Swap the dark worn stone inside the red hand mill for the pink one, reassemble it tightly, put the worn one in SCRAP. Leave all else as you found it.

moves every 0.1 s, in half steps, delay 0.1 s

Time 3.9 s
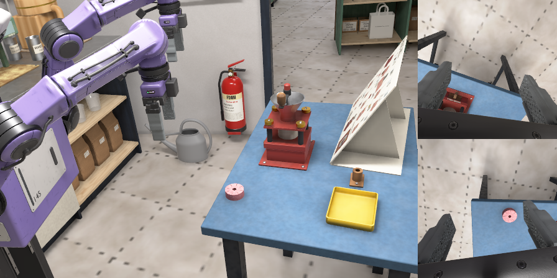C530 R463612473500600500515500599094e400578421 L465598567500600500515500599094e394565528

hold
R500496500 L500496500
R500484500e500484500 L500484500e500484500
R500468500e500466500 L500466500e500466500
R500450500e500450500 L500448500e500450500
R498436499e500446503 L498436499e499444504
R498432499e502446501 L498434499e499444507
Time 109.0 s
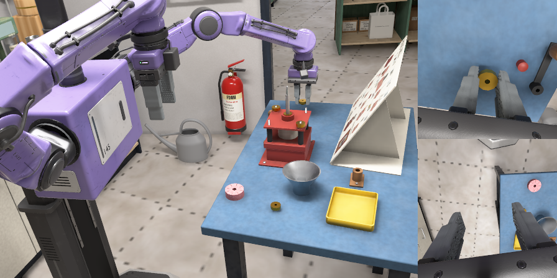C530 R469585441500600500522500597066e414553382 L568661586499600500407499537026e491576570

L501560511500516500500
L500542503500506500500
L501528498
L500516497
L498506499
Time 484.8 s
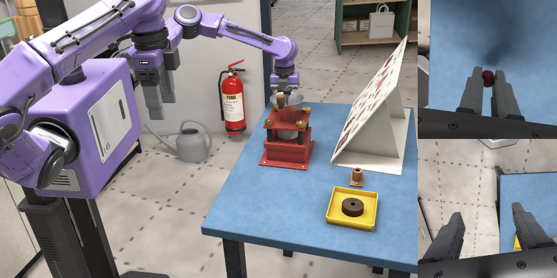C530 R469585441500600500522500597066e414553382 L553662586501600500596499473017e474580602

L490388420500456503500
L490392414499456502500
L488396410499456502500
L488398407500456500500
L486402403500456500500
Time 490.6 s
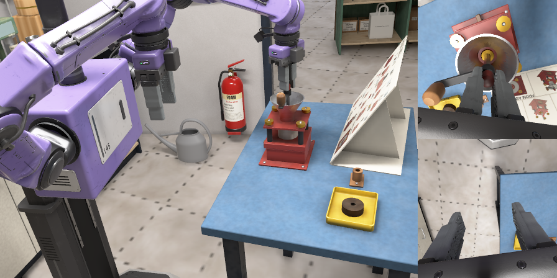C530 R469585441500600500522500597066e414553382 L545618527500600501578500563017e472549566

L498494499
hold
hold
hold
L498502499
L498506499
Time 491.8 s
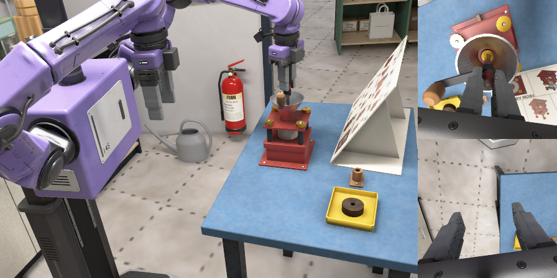C530 R469585441500600500522500597066e414553382 L545618527500600501578499563022e472548566

hold
hold
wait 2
L500488500
L500466500
L499438504
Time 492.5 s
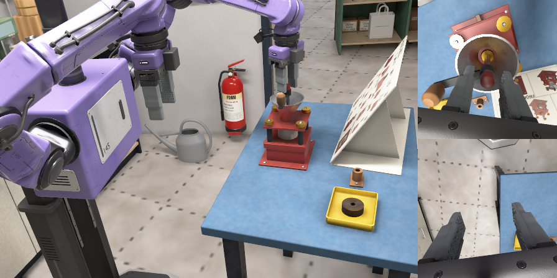C530 R469585441500600500522500597066e414553382 L545618527500600501578499563036e472548566

L497416513
L495414536
L492428567
L488452599e472496560
L487472619
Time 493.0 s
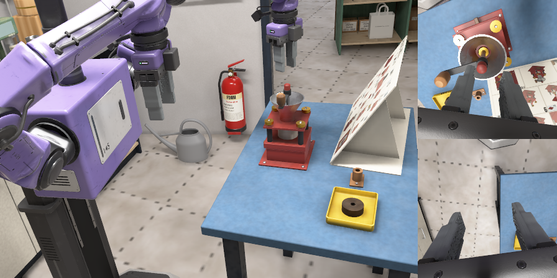C530 R469585440500600500522500597066e414553382 L545602532501600501578499563036e468546567

L487486616
L489492594
L493494560
L496498529
hold
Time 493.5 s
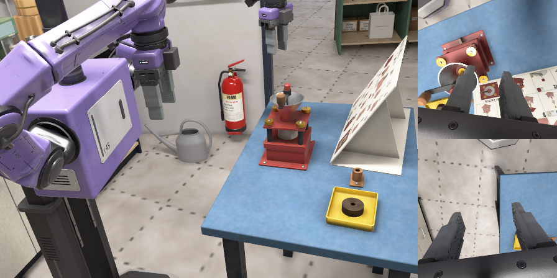C530 R469585441500600500522500598066e414553382 L542598554500600500578500563036e462546580

hold
L500500500
hold
hold
hold
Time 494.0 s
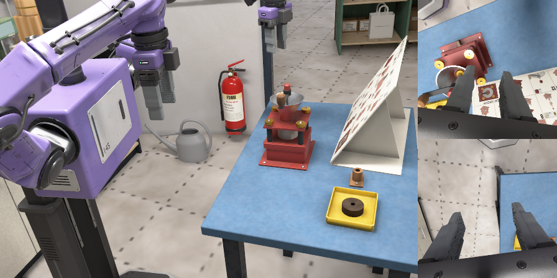C530 R469585441500600500522500597066e414553382 L542598555500600501578499563036e462546581

hold
hold
hold
hold
hold
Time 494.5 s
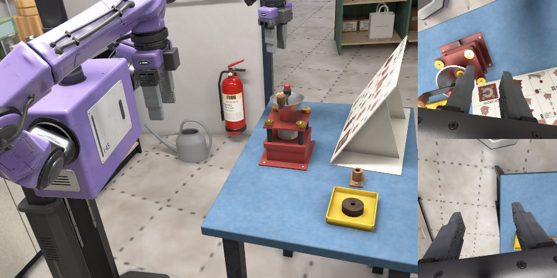C530 R469585441500600500522500597066e414553382 L542598555500600501578499563036e462546581

done
